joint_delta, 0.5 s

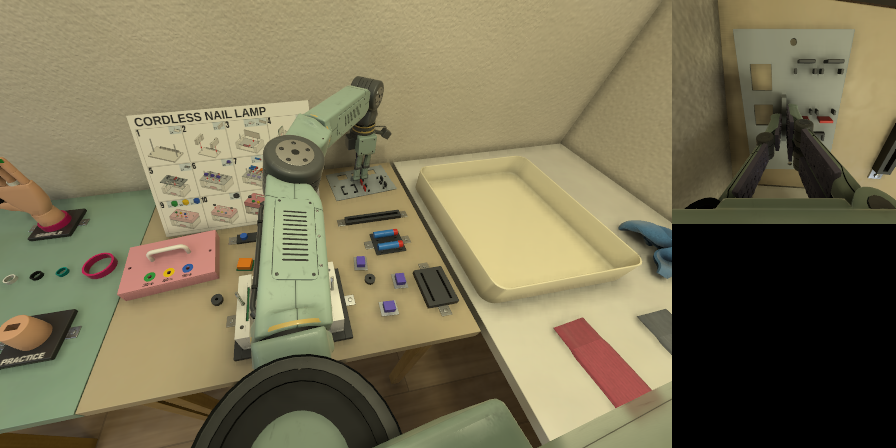R joints 5 98 102 44 76 88 44, 847 -308 32, 0 0 -100, -100 3 0, 5. Torso joints 619. Base. Camera 230 -25 546, 63 -21 -75, -31 -95 0

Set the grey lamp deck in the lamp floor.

R495519491509493518495495 B500500500
